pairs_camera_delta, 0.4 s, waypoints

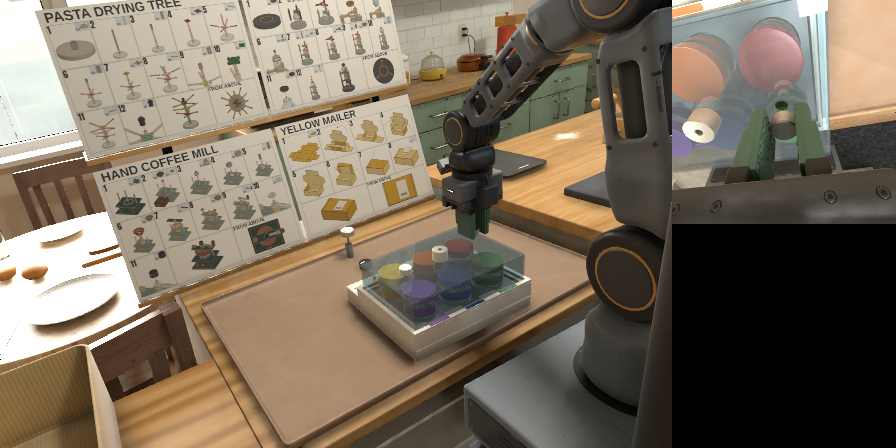R 253 6 887, 13 90 41, 88 -30 38, 21. Base. Camera 552, -13 -90 -41

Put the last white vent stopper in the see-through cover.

position x=-1 y=+6 z=+1 rotation rx=-0.2 ry=+0.0 rz=+0.0 grip=-6 | base forward=+0 left=+0 turn_left=+0.0
